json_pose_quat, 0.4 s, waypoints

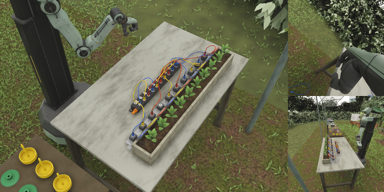R 331 415 884, 11 0 -99, 2 100 0, 10, tips 22 35 129, 24 78 130, 8 52 89, -13 48 80. Base. Camera 1405 -924 2270, -37 52 -77, 81 58 0
{"arm": {"position": [0.331, 0.415, 0.884], "rotation": [0.055, 0.008, 0.998, -0.001], "gripper": 0.010, "thumb": [0.022, 0.035, 0.129], "index": [0.024, 0.078, 0.130], "middle": [0.008, 0.052, 0.089], "ring": [-0.013, 0.048, 0.080]}, "base": [0.000, 0.000, 0.000]}

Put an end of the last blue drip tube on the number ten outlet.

{"arm": {"position": [0.270, 0.429, 0.866], "rotation": [0.043, 0.002, 0.999, -0.003], "thumb": [0.022, 0.036, 0.129], "middle": [0.008, 0.052, 0.090]}}
